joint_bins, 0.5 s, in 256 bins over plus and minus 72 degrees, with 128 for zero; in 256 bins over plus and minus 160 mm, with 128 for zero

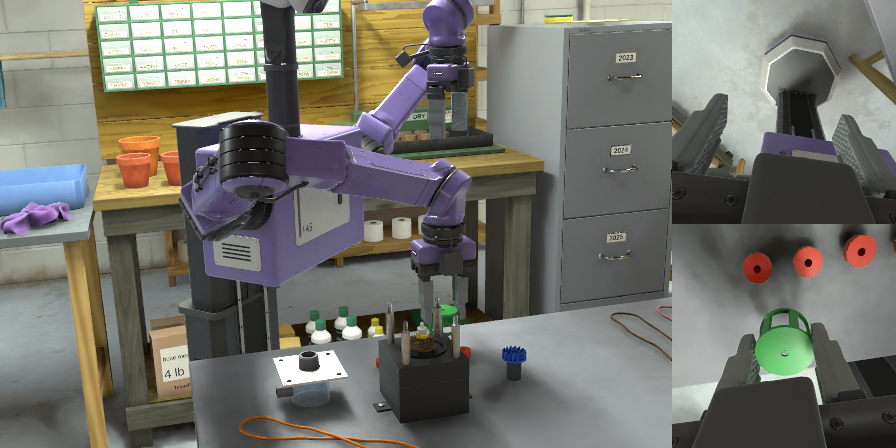R joints 124 39 60 116 -44 -87 139, 430 -121 62, 0 -1 -100, -72 -69 1, 46. L joints 153 47 74 112 94 130 -161, 325 153 322, 0 0 -100, 0 -100 0, 94. Torso joints 683. Base. Camera 920 -1253 550, -50 82 -26, 86 51 -4

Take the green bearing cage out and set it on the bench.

127 127 126 128 125 131 128 104 128 128 128 128 128 128 128 255 128 128 128 128
